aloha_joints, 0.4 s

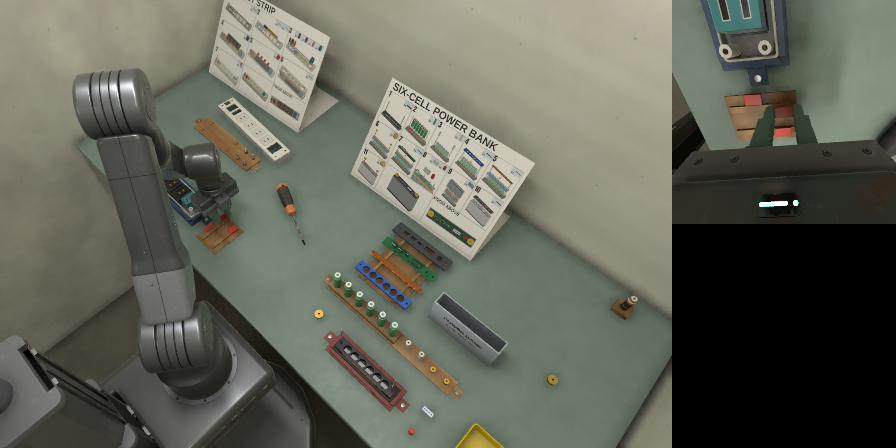R joints -54 41 105 0 34 -36, 350 288 856, 0 0 -100, 100 0 0, 23. Torso joints 471. Base. Camera 31 -435 1944, 39 38 -84, 70 -72 1
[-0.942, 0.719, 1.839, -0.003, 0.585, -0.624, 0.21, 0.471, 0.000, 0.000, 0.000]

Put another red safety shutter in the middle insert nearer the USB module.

[-1.033, 0.690, 1.719, -0.003, 0.735, -0.535, 0.12, 0.471, 0.000, 0.000, 0.000]
